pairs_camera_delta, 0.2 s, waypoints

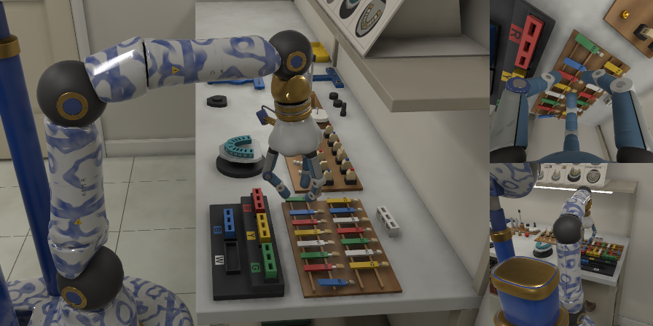R 98 47 930, 12 85 51, 99 -15 2, 34, tips 0 -25 146, 21 13 147, -21 13 147. Base. Camera 596, 0 -86 -52

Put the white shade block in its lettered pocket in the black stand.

position x=+68 y=+10 z=-3 rotation rx=+2.0 ry=+4.4 rz=-10.2 thumb thumb_x=+0 thumb_y=+0 thumb_z=+0 index index_x=+0 index_y=+0 index_z=+0 middle middle_x=+0 middle_y=+0 middle_z=+0
